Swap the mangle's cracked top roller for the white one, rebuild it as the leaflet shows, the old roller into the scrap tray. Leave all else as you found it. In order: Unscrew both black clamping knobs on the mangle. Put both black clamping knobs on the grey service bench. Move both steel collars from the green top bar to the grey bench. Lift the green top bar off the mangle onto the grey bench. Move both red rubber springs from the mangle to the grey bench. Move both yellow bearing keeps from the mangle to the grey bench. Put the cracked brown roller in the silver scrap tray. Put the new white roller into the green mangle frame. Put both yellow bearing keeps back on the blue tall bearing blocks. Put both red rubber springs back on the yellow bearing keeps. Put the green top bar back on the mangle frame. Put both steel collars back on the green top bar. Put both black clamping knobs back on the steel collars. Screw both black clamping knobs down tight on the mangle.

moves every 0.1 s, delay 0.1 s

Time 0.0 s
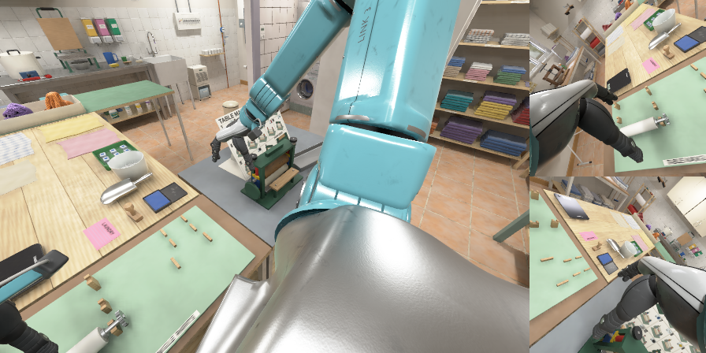C540 R480581366500600500407500538096t515488623i521606624m504606625e541480330 L418583270500600500592500462096t515512623i521394624m504394625e409560199 E432540

hold
B500498499
B499493498
B497485495
B495477493
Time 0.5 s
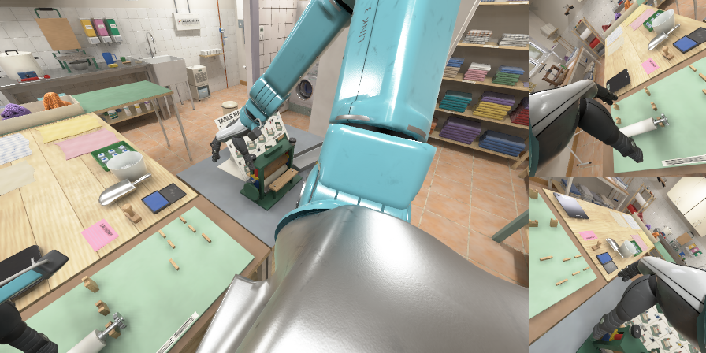C540 R480581366500600501407500538096t515488623i521606624m504606625e542480331 L418583270500600500592500462096t515512623i521394624m504394625e410560200 E432540

B494470491
B493464488
B492458486
B491452485
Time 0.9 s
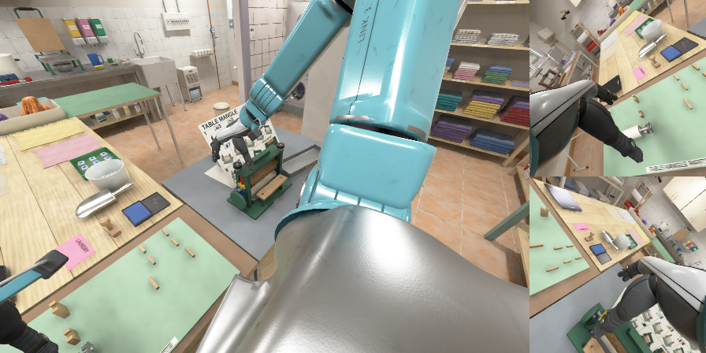C540 R480581366500600501407500538096t515488623i521606624m504606625e542480331 L418583270500600500592500461096t515512623i521394624m504394625e410560199 E432540

B489447483
B488443482
B488440481
B487437479
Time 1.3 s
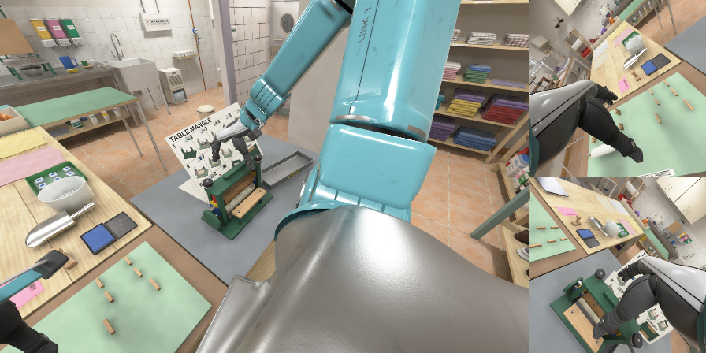C540 R480581366500600500407500538096t515488623i521606624m504606625e541480330 L418583270500600500592500461096t515512623i521394624m504394625e409560199 E432540

B487434478
B486433478
B486432478
B486433478
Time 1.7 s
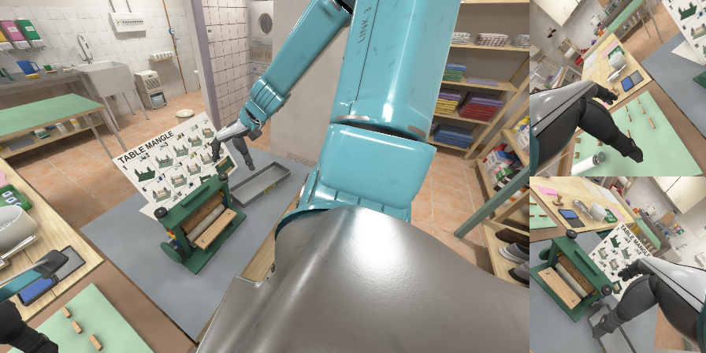C540 R480582366500600500407500538096t515488623i521606624m504606625e541480330 L418583270500600500592500462096t515512623i521394624m504394625e409560199 E432540

B487434479
B487435480
B487438480
B488441481
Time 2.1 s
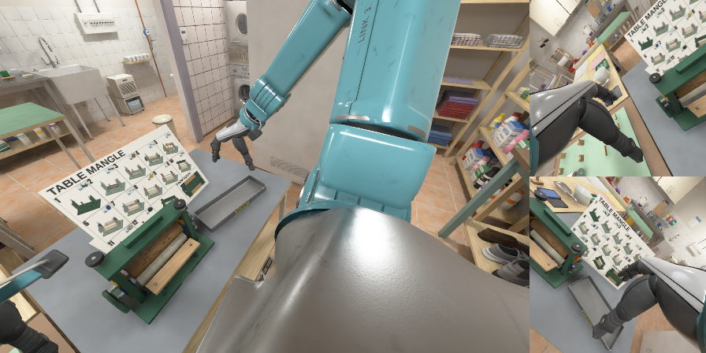C540 R480582366500600500407500538096t515488623i521606624m504606625e541480330 L418583270500600500592500462096t515512623i521394624m504394625e409560199 E432540

B489445482
B490450484
B491456485
B492461487
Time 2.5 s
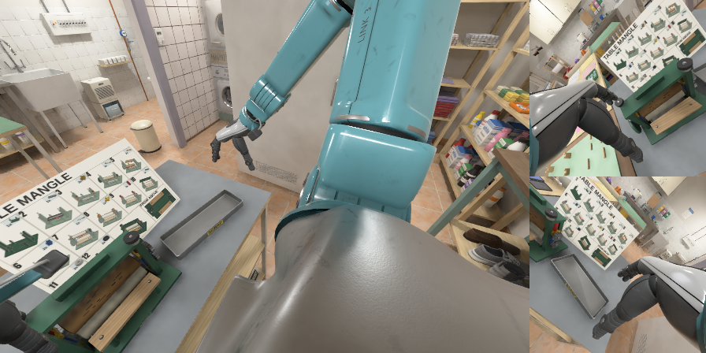C540 R480582366500600500407500538096t515488623i521606624m504606625e541480330 L418583269500600500592500462096t515512623i521394624m504394625e409560199 E432540

B494467490
B495474492
B496482494
B498489496
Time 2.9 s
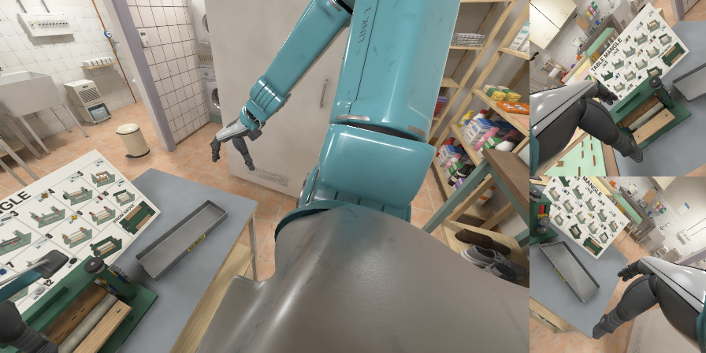C540 R480582365500600500407500538096t515488623i521606624m504606625e541480330 L418583269500600500592500462096t515512623i521394624m504394625e409560198 E432540

hold
hold
hold
hold
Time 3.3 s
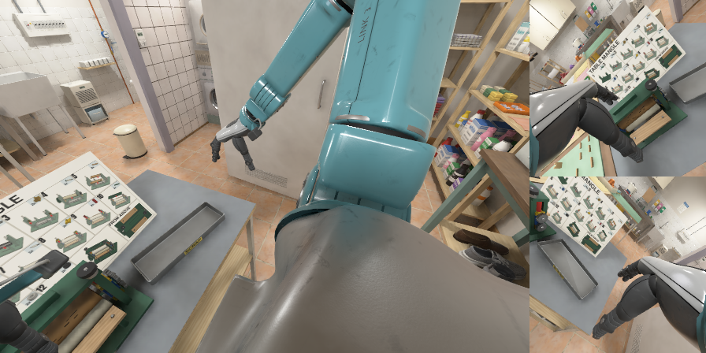C540 R480581366500600500407500538096t515488623i521606624m504606625e542480330 L418583270500600500592500462096t515512623i521394624m504394625e410560199 E432540

hold
hold
hold
hold
E507501
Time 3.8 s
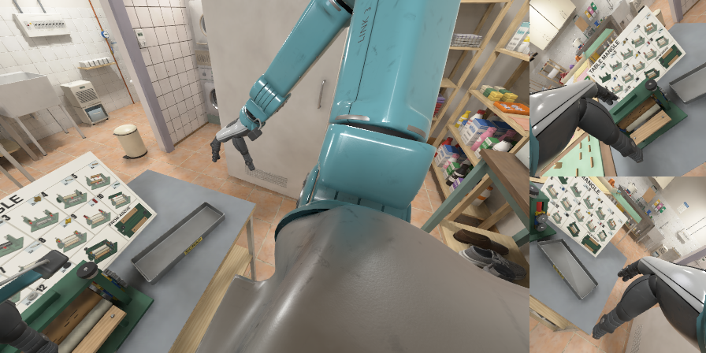C540 R480581366500600500407500538096t515488623i521606624m504606625e541480330 L418583270500600500592500462096t515512623i521394624m504394625e409560199 E432540

E527504
E557508
E590513
E618517
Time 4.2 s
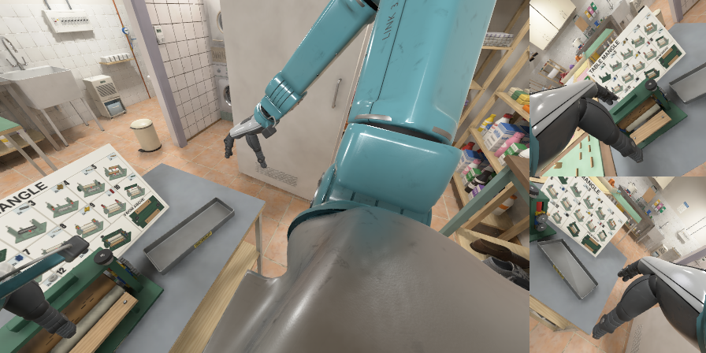C542 R500581368500600500414500551096t515488623i521606624m504606625e556480324 L425583282500600500585500448096t515512623i521394624m504394625e406560214 E441542

E636519
E643520
E639520
E623518
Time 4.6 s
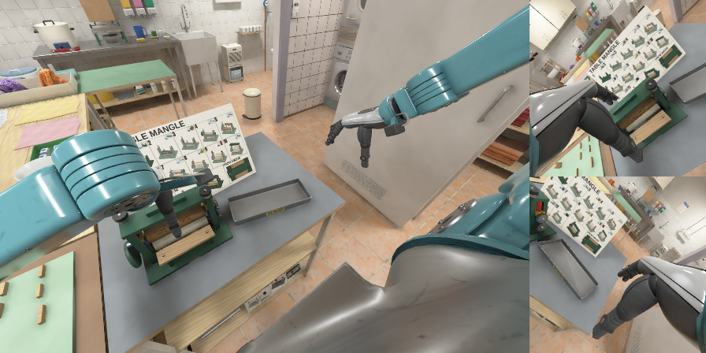C546 R577580347500600500458500591096t515488623i521606624m504606625e598479279 L466581318500600500542500409096t515512623i521394624m504394625e412558272 E475546

E597514
E563509
hold
hold
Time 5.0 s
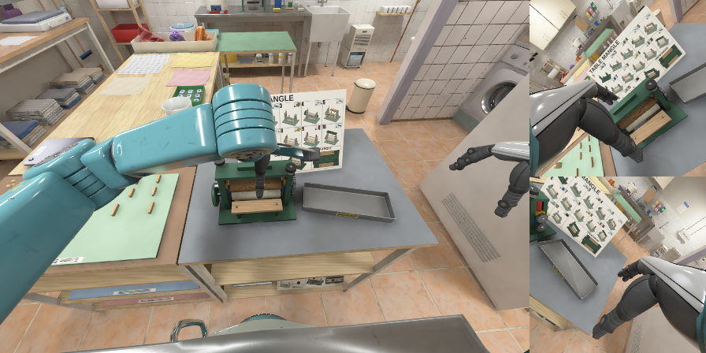C550 R616579309500600500497500600096t515488623i521606624m504606625e609478238 L503580326500600500502500400096t515512623i521394624m504394625e435557305 E498550

hold
hold
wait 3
Lm500502500
Li498500500m500519499
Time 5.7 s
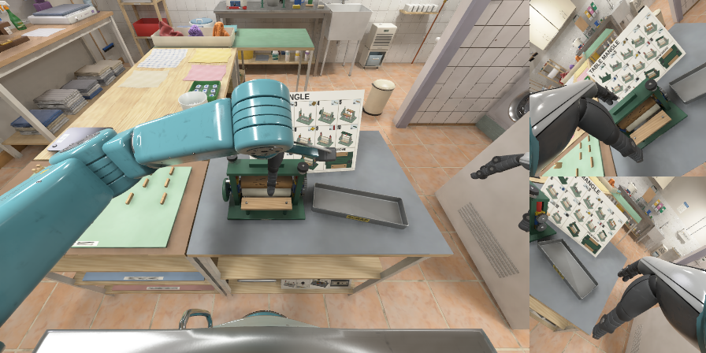C550 R618579306500600500500500600096t515488623i521606624m504606625e609477235 L506580326500600500500500400096t515512623i521394624m504394625e437557307 E500550

Li496500500m500544485
Li495500500m501556462
Lm502543456
Li498500500m502519468
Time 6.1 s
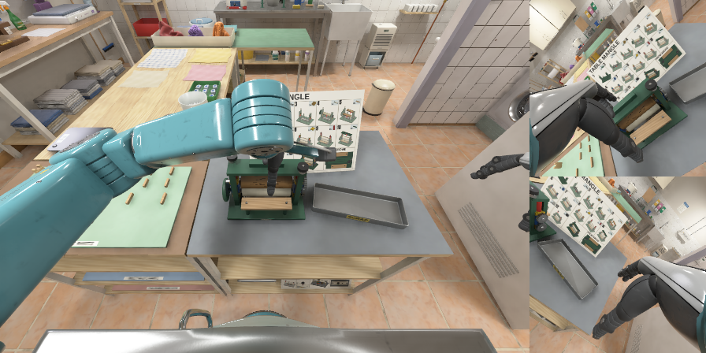C550 R618579306500600500500500600096t515488623i521606624m504606625e609477235 L506580326500600500500500400074t515512623i517395624m505452592e437557307 E500550

hold
Lm500501493
Lm500500495
Rm500498500
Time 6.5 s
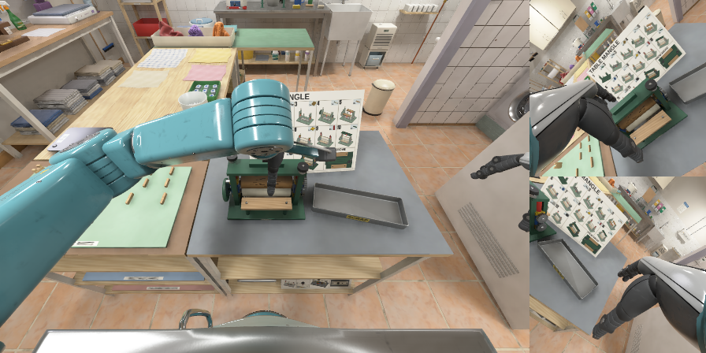C550 R618579306500600500500500600096t515488623i521606624m504606625e609477235 L506580326500600500500500400072t515512623i516395624m506456576e437557307 E500550

Ri498500500m500481499
Ri496500500m500456485
Ri495500500m501444462
Rm502457456
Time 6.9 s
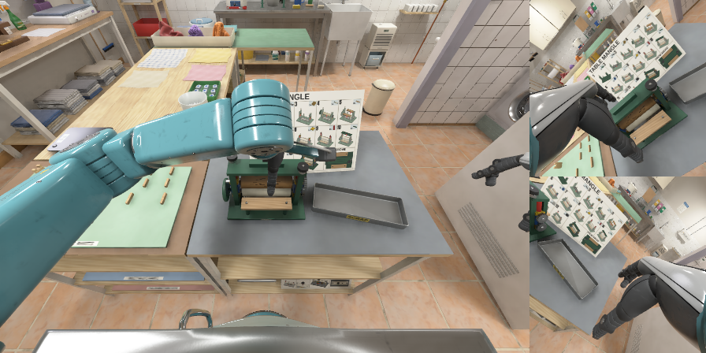C550 R618579306500600500500500600081t515488623i518606624m504563611e609477235 L506580326500600500500500400072t515512623i516394624m506456575e437557307 E500550

Ri498500500m502481468
hold
Rm501499493
Ri499499500m500500495
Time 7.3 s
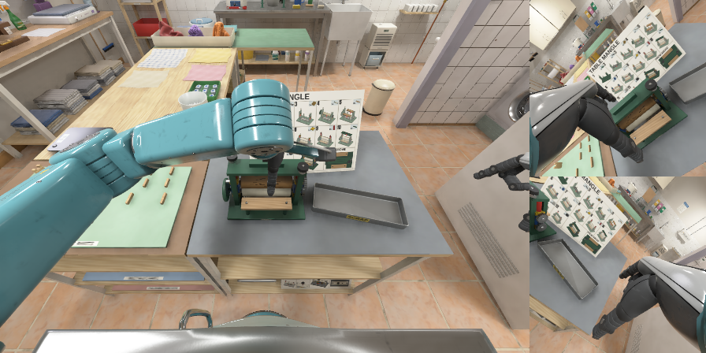C550 R618579306500600500500500600072t515488623i516605624m506544578e609477235 L506580326500600500500500400072t515512623i516394624m506456575e437557307 E500550

R496500502500498500500t500506501i499494501 L498500502500503500500t500494501i499506501e493495501
R491500505500495500500t500511501i500489501 L495500505500507500500t500489501i499511501e484489501
R481501511500489500500t500512501i500486500 L490500509500514500500t500488501i500511501e472484500
R470501518500483500500t500510500i500494501 L486501513500520500500t500491500e463488496
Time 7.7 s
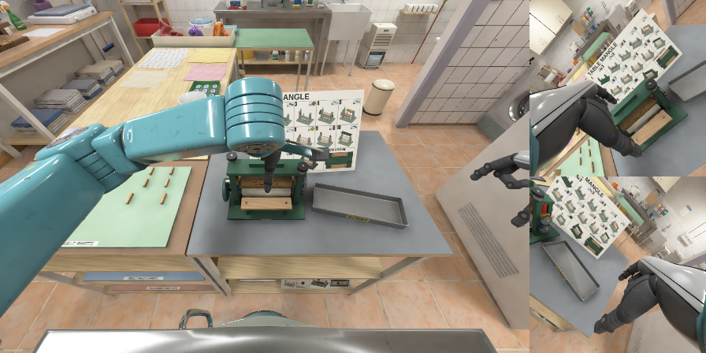C550 R614579308500600500492500600056t515498624i515594625m506544575e609478238 L504580328500600500489500401057t515502624i515405625m506456575e431553307 E500550

R461502523500478500500i500496499 L483501515500524500500t500494500i500506499
R455501526500474500500i500497500 L482500517500526499500i500502501
R453502526500473501500t500506501i500491499m500500499 L482501517500527499500t500489501i500511501m500500498
R453502527500473501500t500501499i500500499m500500499e500509532 L482501517499526500500t499499499i500501499m500501500
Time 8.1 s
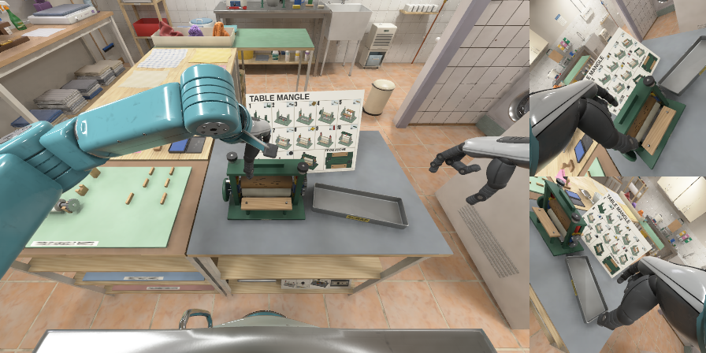C550 R596579319500600500457501590047t515504624i515588625m506544574e607478251 L497581335500600501453501411047t515495624i515410626m506456574e415552303 E500550

R453502527501473500500t498500499m500499500e503513531 L483502516499526500500
R454502527501473500500m500500501e502515532 L483501516500527500500m500500501
R454501527500473501500t500499500e500518535 L482501517500527500500
R453501527500473501500t501500500e499521537 L482501517500526500500
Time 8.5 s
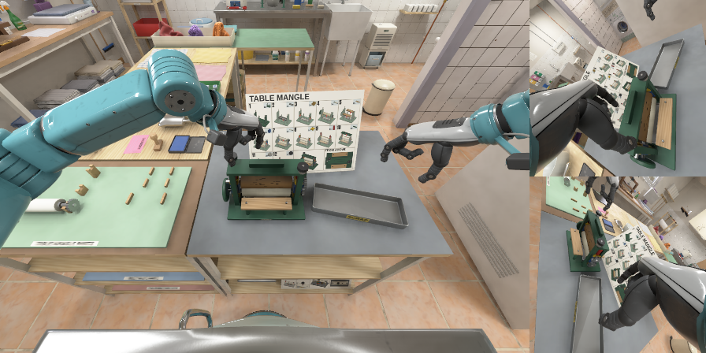C550 R576580330501600500425501566047t514504623i515589624m506544575e607484265 L489581342500600500423500436047t515496623i515411624m506457574e406552299 E500550

R453502528500473501500e497524538 L482501517500526500500t501500500
R454502528501473501500e494528539 L483501517500526500500
R454502528501473501500e490531540 L483501517500527500500
R454502527500474501500e487535540 L483501516500527500500
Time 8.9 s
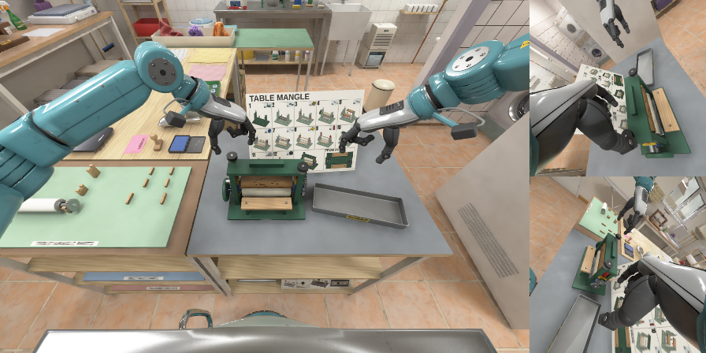C550 R556581342500600500405500531047t515504624i515590624m506544575e603495282 L482581349500600499405500469047t515496623i515410624m506456574e406552299 E500550

R457503524500475500500e489542538 L484503514501525499500
R464505520501478500500e493548533 L487507512501521500500
R477510515501486501500e497544523 L491512508500514501500
R489518508e499531513 L496517504
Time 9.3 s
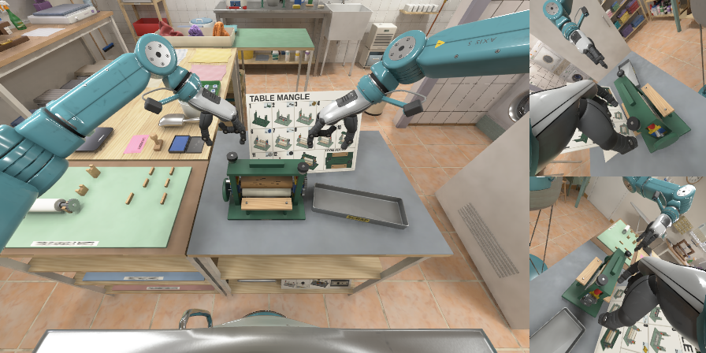C550 R541584350501600499400501501047t515504624i515590624m506544575e599514296 L476584354500600500400500499047t515496623i515410624m506456574e411552301 E500550

R495518502e500518507 L499517501500502500500
R498513500 L500512500
R499507500 L500506500
hold
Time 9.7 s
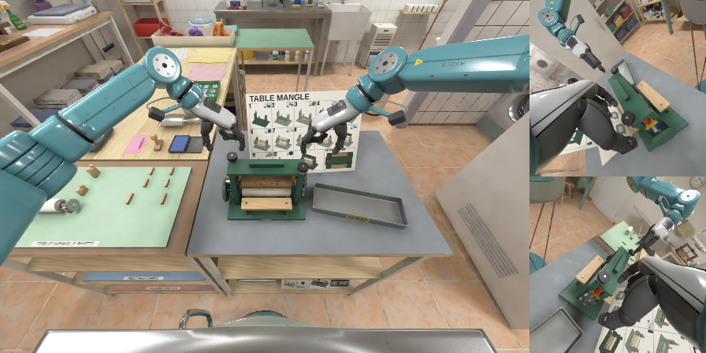C550 R540590351500600500400500500047t515504624i515590624m506544575e600519298 L476590354500600500400500501047t515496623i515410624m506456574e412554301 E500550

R500500500500499500500
hold
hold
R500499500
R500494500
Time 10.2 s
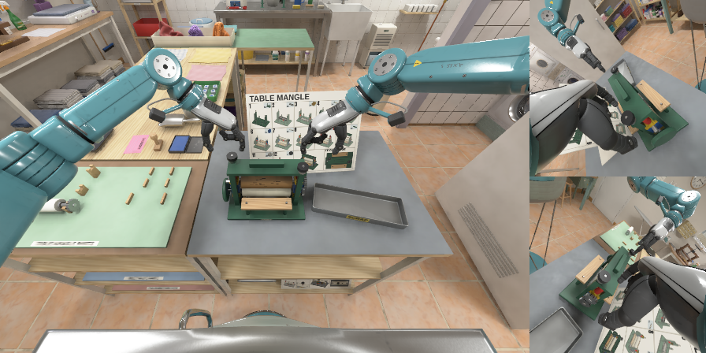C550 R539590351500600500400500499047t515504624i515590624m506544575e599519298 L476590354500600500400500500047t515496623i515410624m506456574e412554301 E500550

R500487499
R504478498502502502500
R510472496504504505500
R519473491508508510500
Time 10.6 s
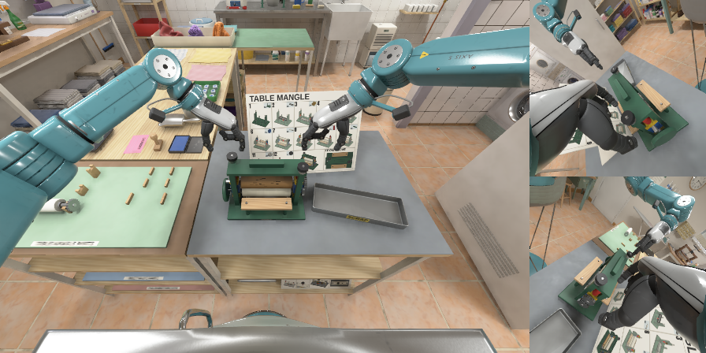C550 R541583351498600502400498501047t515504624i515590624m506544575e603514294 L476590354500600500400500500047t515496623i515410624m506456574e412554301 E500550

R526477487512512515500
R530480485515515518500e554508447 L501500499
R531480484516515519500
R531480483515515519500
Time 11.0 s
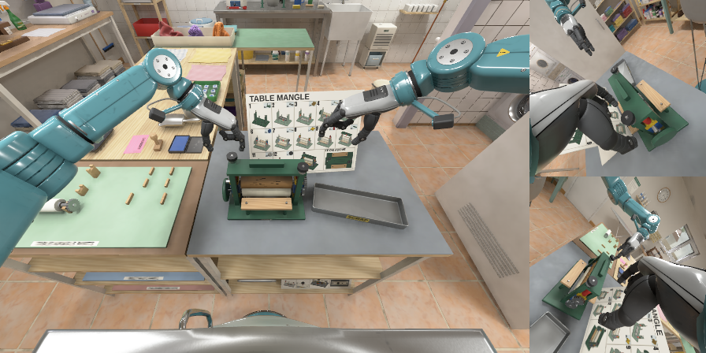C550 R551573346479595522405475517047t515504624i515590624m506544575e624517273 L476590354500600500400500500047t515496623i515410624m506456574e411554301 E500550

R530481484515514518500
R526484487513512515500
R521487489511510513500
R514491493507507509500
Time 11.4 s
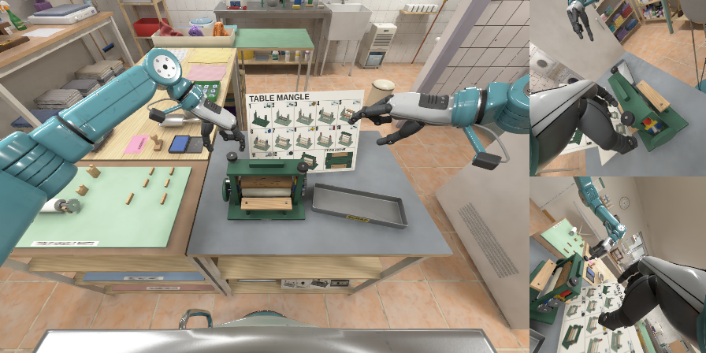C550 R562564341464581547418448526047t515504624i515590624m506544575e636531251 L476590354500600500400500500047t515496623i515410624m506456574e411554301 E500550

R509495496504504505500
hold
R501500500500501501500
hold
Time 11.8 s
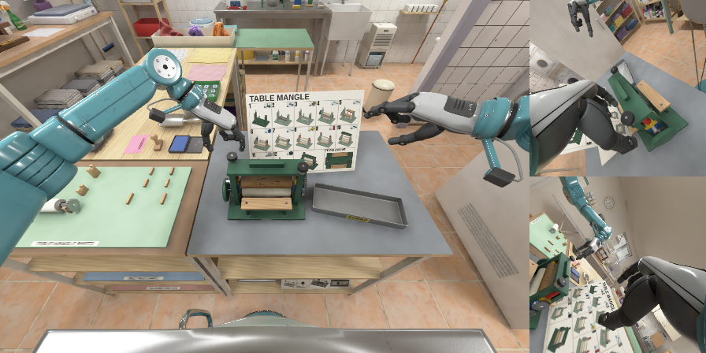C550 R565562339461575553424441527047t515504624i515590624m506544575e637534247 L476590354500600500400500500047t515496623i515410624m506456574e412554301 E500550

R500500500500500500500
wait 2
R500499500501500500500
R501497501502501501500
R502495502503502502500
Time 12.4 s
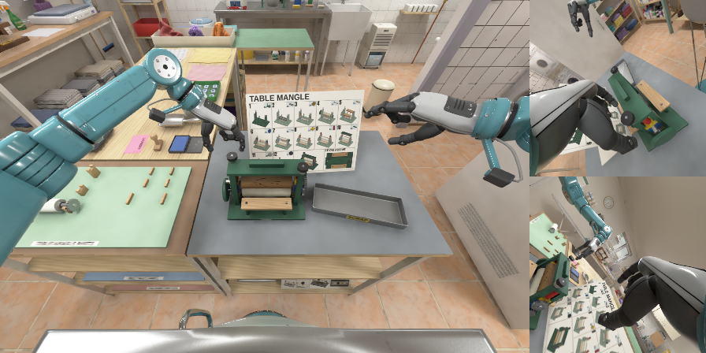C550 R565562339461575554424441527047t515504624i515590624m506544575e637534247 L476590354500600500400500500047t515496623i515410624m506456574e412554301 E500550

R503494502503502502500
R504492503504503502500
R505490504506504503500e501499495 Le500500501
R505489505507505503500e501500494
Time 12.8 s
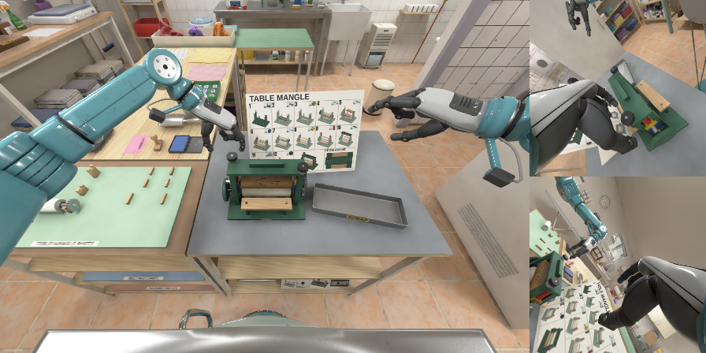C550 R567559341461570559427437527047t515504624i515590624m506544575e638535245 L476590354500600500400500500047t515496623i515410624m506456574e412554301 E500550

R507487506507507503500e501504493
R508489506506507504500e501506493
R508490506507507504500
R508491506506508503500
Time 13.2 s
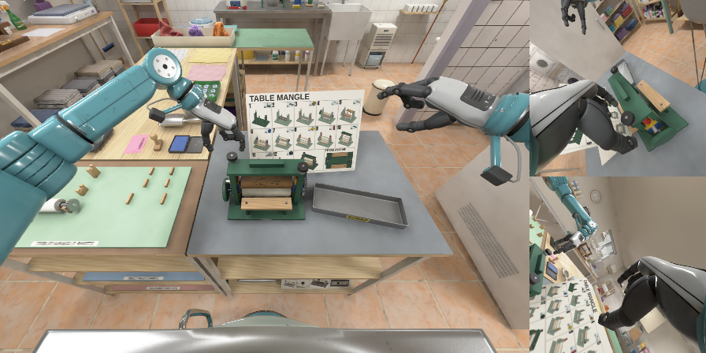C550 R570553344463562569433431527047t515504624i515590624m506544575e638537242 L476590354500600500400500500047t515496623i515410624m506456574e411554301 E500550

R507493506505509503500
R506494506505508503500e500507496
R505497506504508502500e500514499 Le501502501
R502500506502507501500e500515500
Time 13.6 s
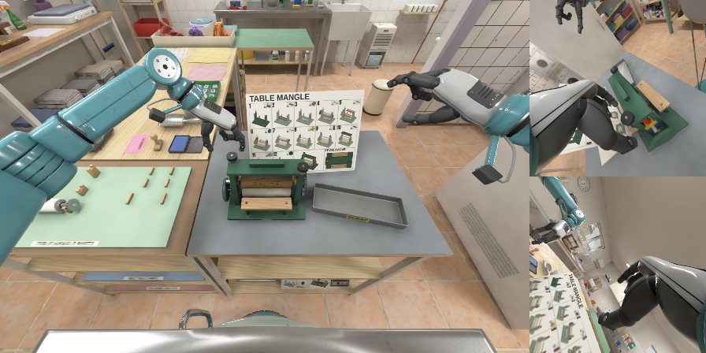C550 R573550346470556577439426529047t515504624i515590624m506544575e638539241 L476589354500600500400500500047t515496623i515410624m506456574e411554301 E500550

R499500505501507500500e499516503
R494505504499506499500e498517506
R489509504498504498500
R487509502497502497500
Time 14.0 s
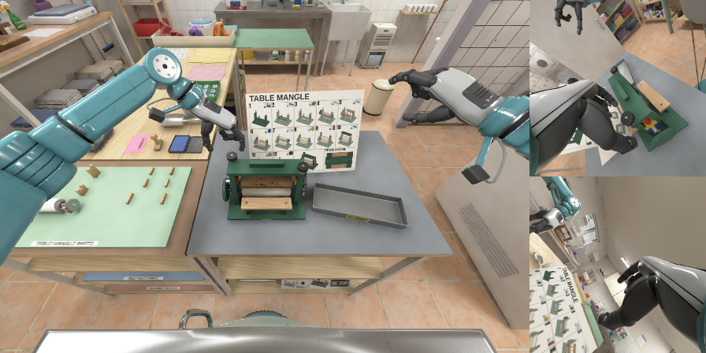C550 R572552348477556580442426534047t515504624i515590624m506544575e637546243 L476589354500600500400500500047t515496623i515410624m506456574e411554301 E500550

R485510499496499496500e498509509
R482510497496497495500e497506512
R480511496495496494500e497505513
R479511494495495493500e497502513
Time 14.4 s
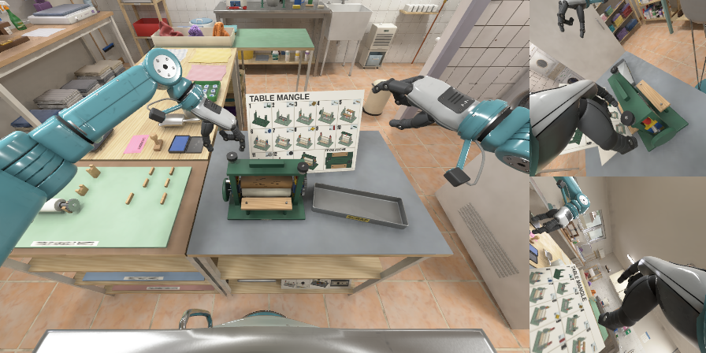C550 R566556348479561576436432537047t515504624i515590624m506544575e636549248 L476589354500600500400500500047t515496623i515410624m506456574e411554301 E500550

R479511492496494493500
R480510491496493493500
R481509491496492493500
R483507491497493494500e498496510
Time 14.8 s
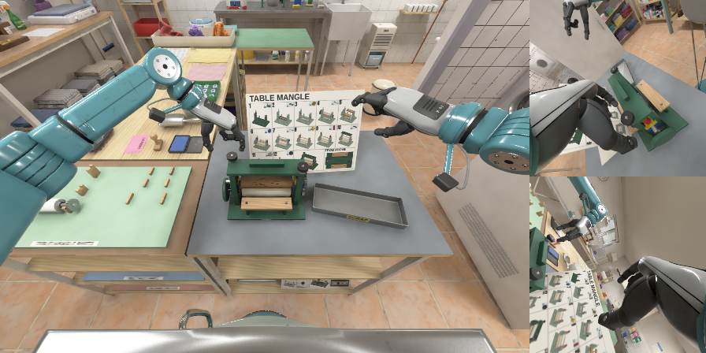C550 R557561344480568570426442535047t515504624i515590624m506544575e635550253 L476589354500600500400500500047t515496623i515410624m506456574e411554301 E500550

R485507492498494494500
R488506492498494495500
R490504493498495496500
R494502495499497497500
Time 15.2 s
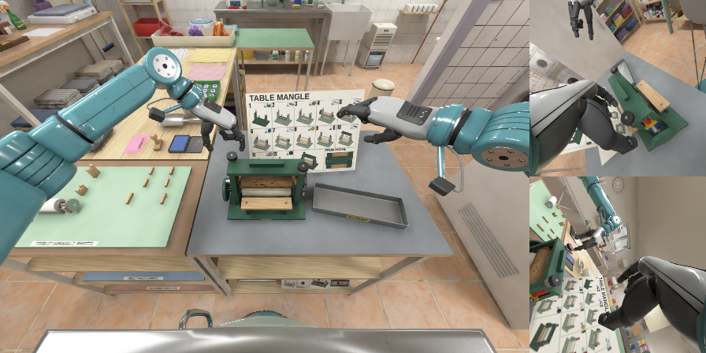C550 R551564341479572566419449530047t515504624i515590624m506544575e634549256 L476589354500600500400500500047t515496623i515410624m506456574e411554301 E500550

R496502497499498499500e500496502
Re500496501
hold
hold
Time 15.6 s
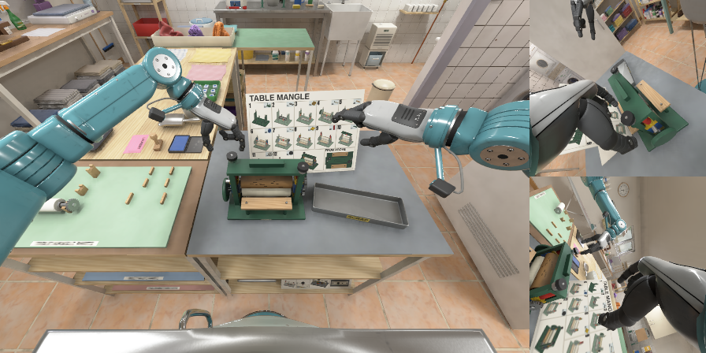C550 R550564339479573565417451529047t515504624i515590624m506544575e634548256 L476589354500600500400500500047t515496623i515410624m506456574e411554301 E500550

hold
R498503503497497497500
R496507507492494495500
R493512511487491492500
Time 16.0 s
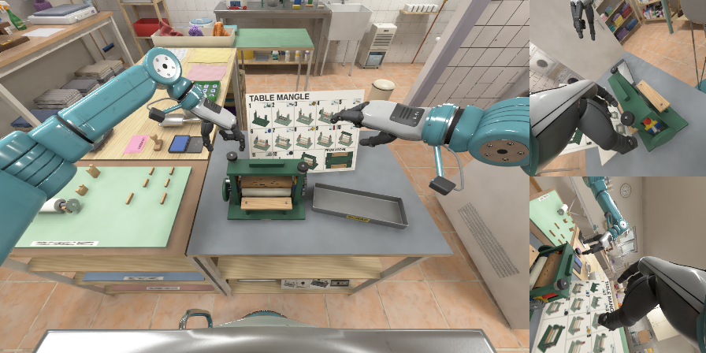C550 R549566341479577560415456528047t515504624i515590624m506544575e633549260 L476589354500600500400500500047t515496623i515410624m506456574e411554301 E500550

R490516514483488489500
R488518515481486487500
R487519514480485487500
R487519514480485488500
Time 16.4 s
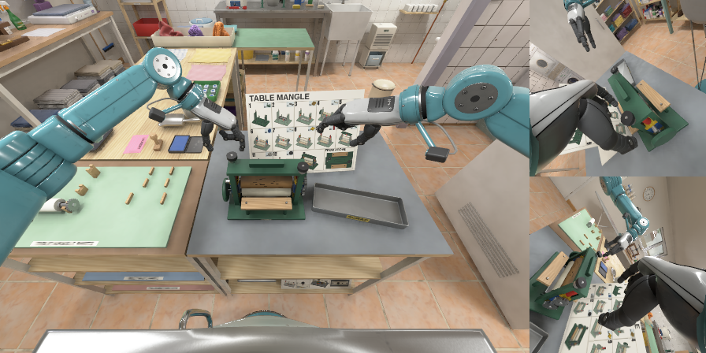C550 R545574346485593533404478518047t515504624i515590624m506544575e623552278 L476589354500600500400500500047t515496623i515410624m506456574e411554301 E500550

R487519515480486487500
R488519514481486487500
R490518512482487488500
R494519507489493493500
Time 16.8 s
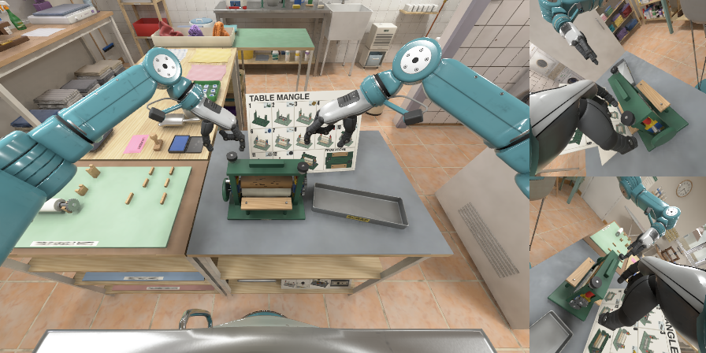C550 R540582350498600503400498501047t515504624i515590624m506544575e605550296 L476589354500600500400500500047t515496623i515410624m506456574e412554301 E500550

R497520503496498497500
R500517501
R501511501
hold
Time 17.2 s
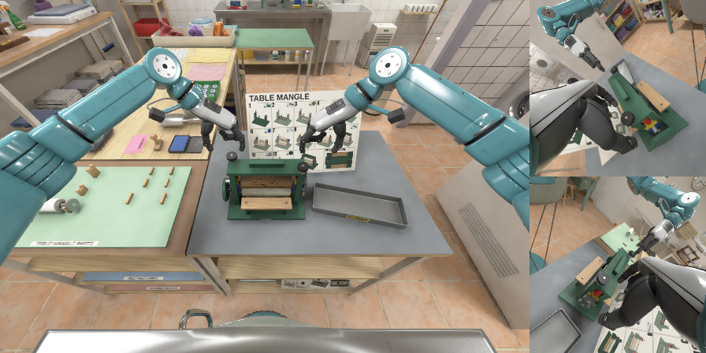C550 R539589351500600500400500499047t515504624i515590624m506544575e602553297 L476589354500600500400500500047t515496623i515410624m506456574e411554301 E500550

hold
R500500500
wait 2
R500511499 L500512500
R500521498 L499521500
